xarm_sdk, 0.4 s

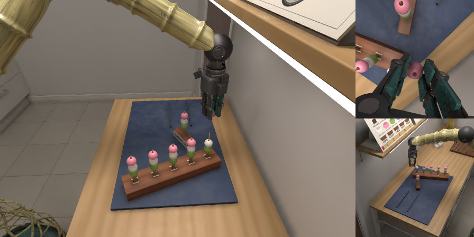R 504 -855 211, 1 -1 -100, 72 -69 1, 26. Base. Camera -141 -918 647, 77 23 -59, 29 -96 0
arm.set_servo_cartesian([503.7, -854.8, 211.1, 179.3, 0.0, 46.4])
arm.set_gripper_position(198)
base.move(0.0, 0.0, 0.0)

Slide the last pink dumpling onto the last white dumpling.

arm.set_servo_cartesian([440.6, -867.2, 239.2, 179.7, 0.2, 46.4])
arm.set_gripper_position(154)
base.move(-0.1, 0.0, 0.0)
